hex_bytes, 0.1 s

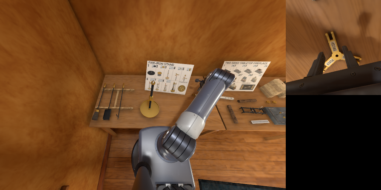R 555 780 529, 0 100 0, 16 0 99, 44. Base. Head 0 57. Camera 835, 0 84 54, 100 0 0

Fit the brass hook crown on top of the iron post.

8077FA87280080080098A800800800800800
